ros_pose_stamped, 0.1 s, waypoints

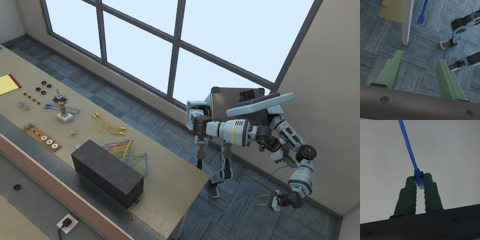R 574 112 557, 44 74 -51, -86 50 -1, 13. L 562 99 147, -35 -60 -72, -87 50 1, 50. Base. Camera 1225 -633 1568, -67 16 -72, 11 99 12
right_pose: {position: {x: 0.5736, y: 0.1123, z: 0.5575}, orientation: {x: -0.434, y: 0.751, z: 0.246, w: 0.432}}
right_gripper: {position: 0.0128}
left_pose: {position: {x: 0.5620, y: 0.0990, z: 0.1465}, orientation: {x: 0.464, y: -0.803, z: 0.185, w: 0.325}}
left_gripper: {position: 0.0498}
base: {forward: 0.0000, left: 0.0000, turn_left: 0.000}

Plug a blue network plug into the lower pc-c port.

right_pose: {position: {x: 0.5736, y: 0.1123, z: 0.5575}, orientation: {x: -0.436, y: 0.750, z: 0.247, w: 0.431}}
right_gripper: {position: 0.0000}
left_pose: {position: {x: 0.5622, y: 0.0998, z: 0.1461}, orientation: {x: 0.464, y: -0.804, z: 0.183, w: 0.324}}
left_gripper: {position: 0.0507}
base: {forward: -0.0051, left: -0.0117, turn_left: -0.036}
